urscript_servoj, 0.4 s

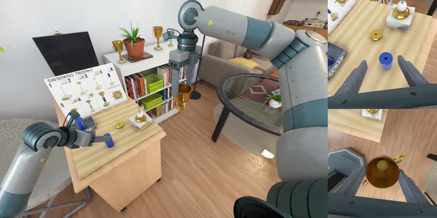R joints 108 50 -85 109 -73 103 -142, 543 -274 336, 0 0 -100, 41 -91 0, 80. L joints 34 28 -29 125 -136 94 12, 608 122 116, 48 -39 -78, -63 -77 -1, 80. Torso joints 652. Camera 134 -32 635, 70 -27 -66, -36 -93 0
servoj([1.8787, 0.8692, -1.4903, 1.9020, -1.2735, 1.7965, -2.4857]) # right
rq_move(95) # right
servoj([0.5897, 0.4903, -0.5066, 2.1763, -2.3719, 1.6401, 0.2091]) # left
rq_move(96) # left
set_torso([0.652])

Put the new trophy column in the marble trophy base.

servoj([1.8780, 0.8697, -1.4904, 1.9031, -1.2740, 1.7955, -2.4854]) # right
rq_move(115) # right
servoj([0.5811, 0.4704, -0.5137, 2.1834, -2.3834, 1.6514, 0.2074]) # left
set_torso([0.653])
